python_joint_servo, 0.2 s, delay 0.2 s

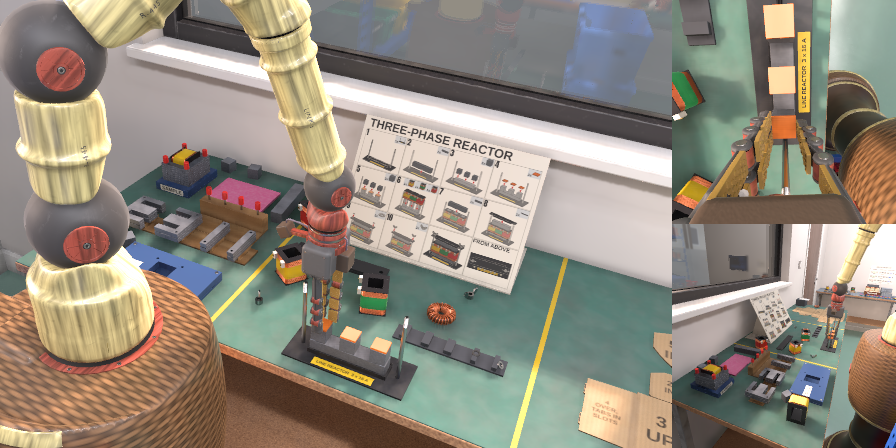R joints 35 2 45 114 0 19 53, 342 -214 86, 0 0 -100, -100 -5 0, 29. Torso joints 264. Base. Camera -445 -601 878, 75 35 -56, 46 -89 6
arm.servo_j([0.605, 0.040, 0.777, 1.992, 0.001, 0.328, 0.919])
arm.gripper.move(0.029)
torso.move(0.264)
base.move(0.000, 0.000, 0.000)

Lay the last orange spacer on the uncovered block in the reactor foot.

arm.servo_j([0.604, 0.041, 0.777, 1.991, 0.002, 0.329, 0.920])
arm.gripper.move(0.042)
